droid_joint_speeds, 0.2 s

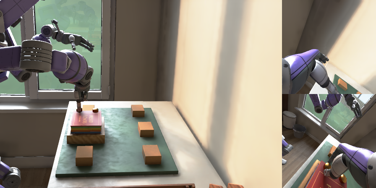R joints 146 55 -129 118 -60 37 139, 430 -123 108, 0 -1 -100, 15 99 -1, 10, tips 16 29 124, 15 64 125, 7 45 63, -11 43 56. L joints 49 44 23 127 68 -79 73, 504 267 310, 39 -80 -45, -90 -44 0, 96, tips 15 12 123, 21 -106 124, 4 -106 125, -13 -107 122. Torso joints 379. Base. Camera 262 -1482 625, 30 90 -31, 95 -30 5

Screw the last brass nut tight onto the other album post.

[0.04, 0.04, -0.02, 0.05, -0.08, -0.05, 0.13, 0.88, -0.006, -0.038, 0.010, -0.005, 0.043, 0.010, 0.000, 0.000, 0.000, 0.000, 0.000, 0.000, 0.00, 0.00, 0.00, 0.01, 0.00, 0.00, 0.01, 0.00, 0.000, 0.000, 0.000, 0.000, 0.000, 0.000, 0.000, 0.000, 0.000, 0.000, 0.000, 0.000, -0.001, 0.000, 0.000, 0.00]
